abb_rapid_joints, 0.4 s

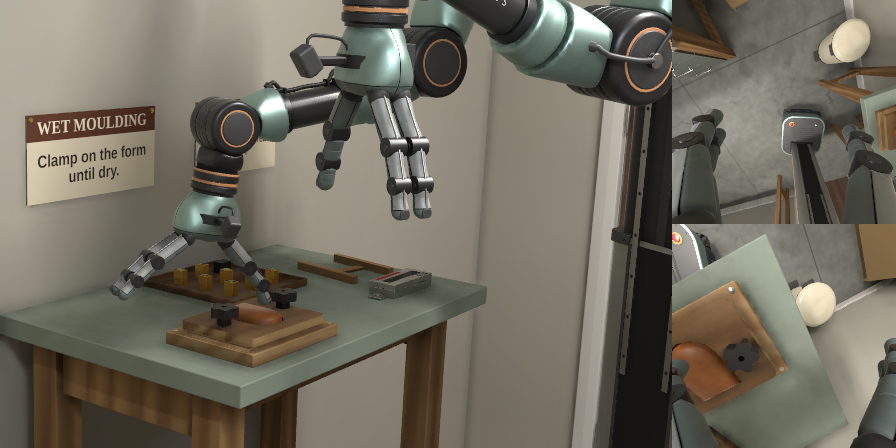R joints 19 -3 62 -3 -71 0, 551 -211 68, 16 0 -99, 99 2 16, 126, tips 0 -102 126, 12 103 129, -12 102 129. L joints 33 -3 83 -3 -116 90, 569 215 295, 0 0 -100, 0 -100 0, 126, tips 0 75 145, 12 -74 147, -12 -74 147. Torso joints 945. Base. Camera 1120 1073 469, -51 -84 -20, -86 51 5
T_ROB_R: MoveAbsJ [19.1,-2.9,61.6,-2.8,-71.0,0.3], vmax, fine, tool0;
T_ROB_R: g_MoveTo 126.1;
T_ROB_R: Set_thumb [0.0,-102.2,125.6];
T_ROB_R: Set_index [11.5,102.6,128.6];
T_ROB_R: Set_middle [-11.5,102.1,128.9];
T_ROB_L: MoveAbsJ [32.8,-3.3,82.8,-3.1,-115.6,90.5], vmax, fine, tool0;
T_ROB_L: g_MoveTo 126.1;
T_ROB_L: Set_thumb [0.0,75.1,145.4];
T_ROB_L: Set_index [11.5,-74.1,146.5];
T_ROB_L: Set_middle [-11.5,-74.1,146.5];
Set_torso [945.0];
Set_base [0.0,0.0,0.0];

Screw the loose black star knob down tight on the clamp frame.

T_ROB_R: MoveAbsJ [21.7,-4.4,57.8,-4.8,-62.6,1.5], vmax, fine, tool0;
T_ROB_R: Set_thumb [0.0,-102.4,126.1];
T_ROB_R: Set_middle [-11.5,102.7,128.5];
T_ROB_L: MoveAbsJ [32.8,-3.3,82.7,-3.1,-115.5,90.5], vmax, fine, tool0;
Set_base [-0.1,0.1,0.0];
